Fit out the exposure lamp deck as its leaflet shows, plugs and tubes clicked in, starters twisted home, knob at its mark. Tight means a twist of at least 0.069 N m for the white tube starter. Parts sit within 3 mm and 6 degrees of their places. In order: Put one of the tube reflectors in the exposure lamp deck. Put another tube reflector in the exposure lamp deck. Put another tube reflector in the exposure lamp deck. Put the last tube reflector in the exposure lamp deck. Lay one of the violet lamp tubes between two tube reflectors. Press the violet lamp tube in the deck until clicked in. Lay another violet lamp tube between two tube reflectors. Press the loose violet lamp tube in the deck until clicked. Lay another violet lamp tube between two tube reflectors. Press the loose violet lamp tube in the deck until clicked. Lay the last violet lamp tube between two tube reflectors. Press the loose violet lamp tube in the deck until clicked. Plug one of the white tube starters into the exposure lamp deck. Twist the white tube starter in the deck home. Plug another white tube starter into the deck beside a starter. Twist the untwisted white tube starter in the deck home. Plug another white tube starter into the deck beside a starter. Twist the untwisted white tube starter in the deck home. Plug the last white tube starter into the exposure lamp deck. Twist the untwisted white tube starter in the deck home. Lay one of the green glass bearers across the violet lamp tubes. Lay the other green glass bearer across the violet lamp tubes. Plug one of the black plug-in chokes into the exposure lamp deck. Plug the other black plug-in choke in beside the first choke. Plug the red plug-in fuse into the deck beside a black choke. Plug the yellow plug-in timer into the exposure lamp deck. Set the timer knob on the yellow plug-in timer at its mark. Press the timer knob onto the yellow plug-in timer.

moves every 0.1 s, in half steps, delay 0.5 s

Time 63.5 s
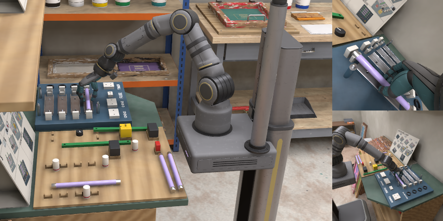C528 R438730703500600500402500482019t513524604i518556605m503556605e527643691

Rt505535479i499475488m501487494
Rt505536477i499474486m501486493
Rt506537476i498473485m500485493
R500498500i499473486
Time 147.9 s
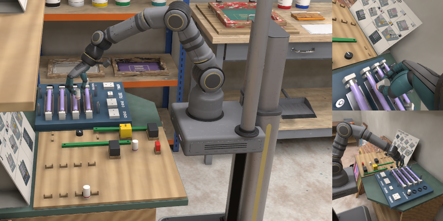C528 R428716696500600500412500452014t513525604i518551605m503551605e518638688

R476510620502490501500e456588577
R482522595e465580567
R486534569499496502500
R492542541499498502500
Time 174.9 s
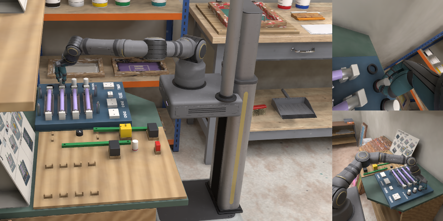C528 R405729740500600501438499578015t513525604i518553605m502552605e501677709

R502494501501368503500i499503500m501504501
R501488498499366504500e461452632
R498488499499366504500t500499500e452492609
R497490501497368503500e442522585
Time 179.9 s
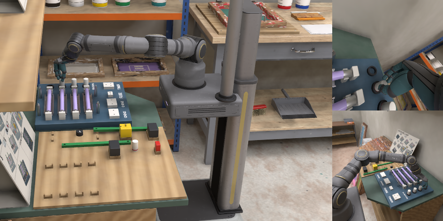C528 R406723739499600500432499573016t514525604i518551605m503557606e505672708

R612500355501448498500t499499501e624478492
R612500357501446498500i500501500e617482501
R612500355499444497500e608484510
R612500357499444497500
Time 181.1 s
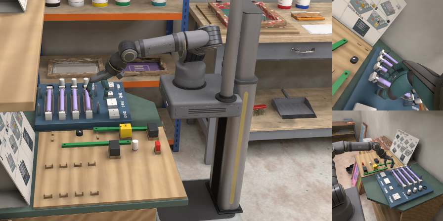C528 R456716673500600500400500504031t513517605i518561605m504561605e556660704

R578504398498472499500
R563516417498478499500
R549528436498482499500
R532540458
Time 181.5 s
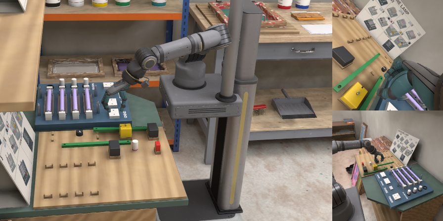C528 R471716653500600500402500479031t513517605i518561605m504561605e561661705

R517542478
R505536491
hold
hold
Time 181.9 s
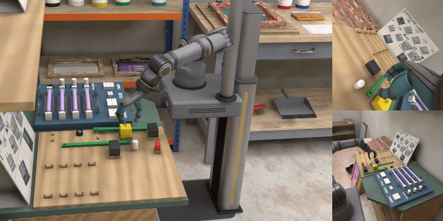C528 R486717634500600501408500461031t513517605i518561605m504561605e562664704

hold
hold
hold
hold
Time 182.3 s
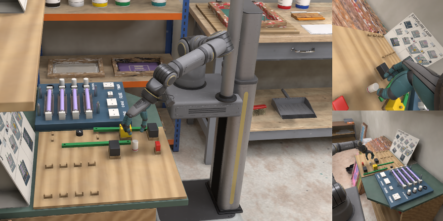C528 R489723630500600500409500458031t513517605i518561605m504561605e563667703

hold
R499516502
R500532500
R500544500
R500544500
R499540502
R499530502e500518492
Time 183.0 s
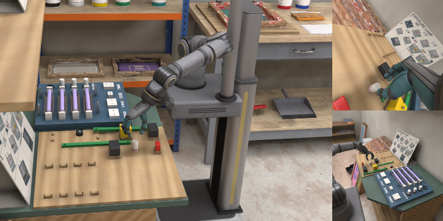C528 R489724630500600500409500458031t513517605i518561605m504561605e562667703

R497518501e501512496
Re501510496
hold
hold
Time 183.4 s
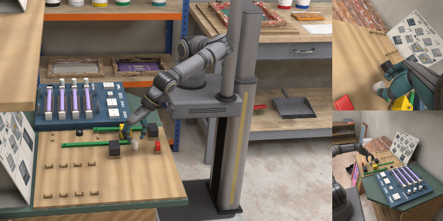C528 R489730630500600500409500458031t513517605i518561605m504561605e563669702

hold
R499500502t500504499i500499500m500498500
R499502502t500506499i500493500m500492500
Rt500506500i500490501
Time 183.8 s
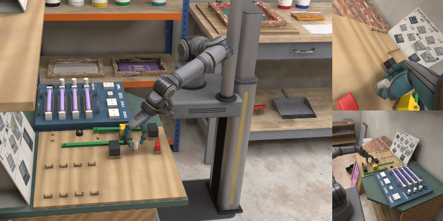C528 R489734630500600500409500458031t513517605i518561605m504561605e563672701

Ri500496500m500495500
Rt500503500i500495500m500496500
R497496503t500504500
R497478503500498500500t500502499m500500499
R496454505t501508498i500496498m500499499
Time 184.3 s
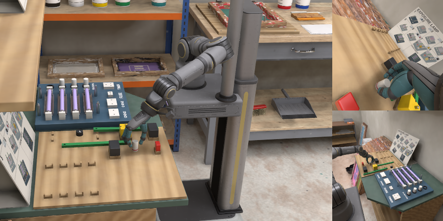C528 R489735630500600500409500458021t513522604i518556605m504555605e563672701

R487426515500496500500t501512496i500493497m500497498
R472408531500496500500t501508498i500495498m500497499
R443412562501492498500t500508498m500496499
R417428593501486498500t500507498i499495499e467418538
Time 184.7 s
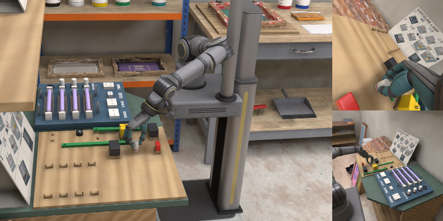C528 R489734630500600500409500458016t513523605i518552606m504553606e563672701

R396456619501482498500
R386478632500478500500t500509498i499494499
R382492637500476500500t501511497i500493497m500496498
R380498638500474500500t501512496m500495498
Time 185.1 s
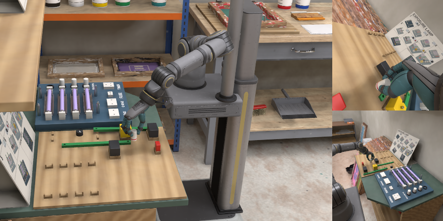C528 R487723632499600500410499456014t513525604i518551605m504553605e562666703

R380500638500472500500e384432571
R378498638499470502500t501512497i499493498e385450567
R378498638499468502500t501512497e390470558
R377496640499468502500
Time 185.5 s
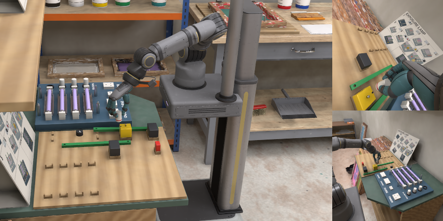C528 R471716650500600500415500447014t513525604i518551605m504553605e555652710

R379496640501468503500
R378496642500470500500
R378498642500470500500
R376500642500472500500e382552522
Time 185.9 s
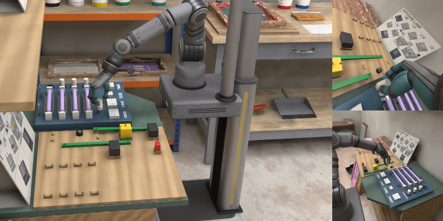C528 R449716675501600500426500433013t513525604i518551605m503553605e533639723

R379500640499472502500e380564530
R384500636499474502500
R391500627499478502500
R401502618500482500500
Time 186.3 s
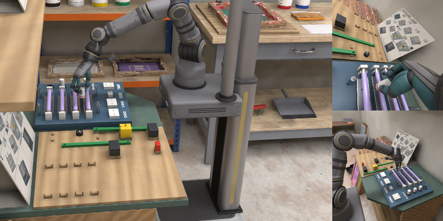C528 R432716694500600500437500422013t513525604i518551605m503553605e520639727

R410506606500484500500
R423510593500486500500
R440522573
R456534553499494502500
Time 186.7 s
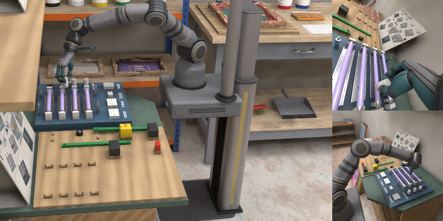C528 R411716718500600500451500413013t513525604i518551605m503553605e496651734

R473542532
R485540516
R494528506t500508498i500495499m500496499
hold
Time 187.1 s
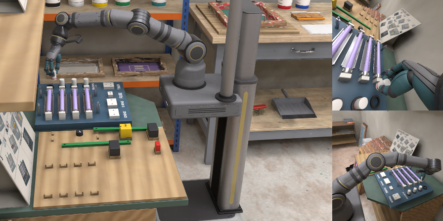C528 R398717733501600500458501409013t513525604i518551605m503553605e485662744

hold
hold
hold
hold
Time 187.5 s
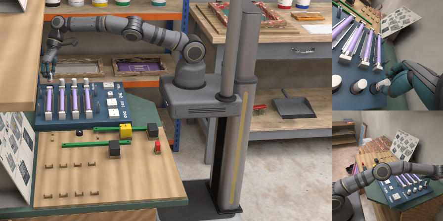C528 R394724738500600500460500408014t513525604i518551605m503553605e479673751

hold
R500510500498500499500
R500518500
R500524500
R500520500498500499500
R500512500
hold
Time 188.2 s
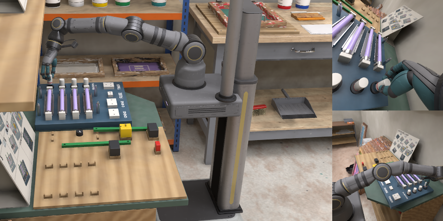C528 R394724738500600500460500408014t513525604i518551605m503553605e479673751

hold
hold
hold
R499502502
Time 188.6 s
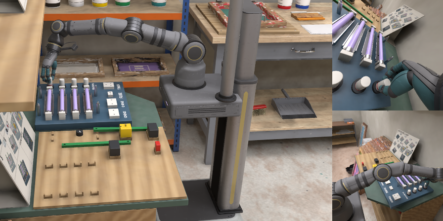C528 R394728738500600499460499408014t513525604i518551605m503553605e478674751

R499504502500502500500
R500504500500520500500
R498502499500544500500e526454451
R498502499500568500500t500510497i499493497m501495498
R498502499500586500500t500512496i499493497
R500502500500594500500t500513496i499493497
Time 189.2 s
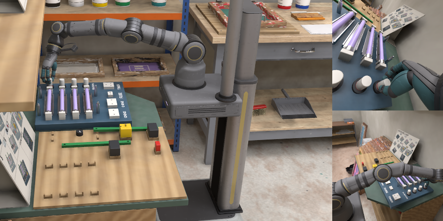C528 R394729738500600499460499408014t513525604i518551605m503552605e478674752

R499502502500598500500
R499502502500598500500e547478422
R497502501500600500500
R497502503503600499500
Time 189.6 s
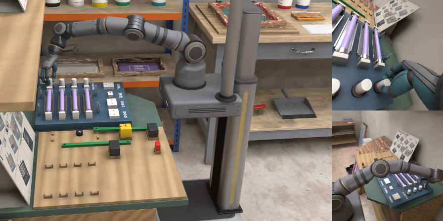C528 R393729737500600498439499421014t512524604i518550605m503552605e483666743

R497502503502600501500
R497502503502598501500
R497500503501598503500e514586427
R497500503502598501500
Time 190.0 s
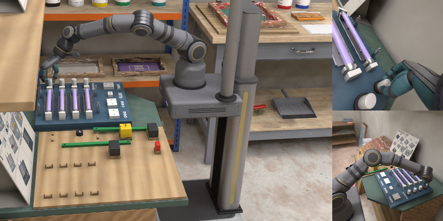C528 R393729737500600498407499464013t511525604i518550605m504553605e491661731

R499500504502598501500
R499502504502592501500
R499502504502580501500t502512497m500494498
R501500504502554501500
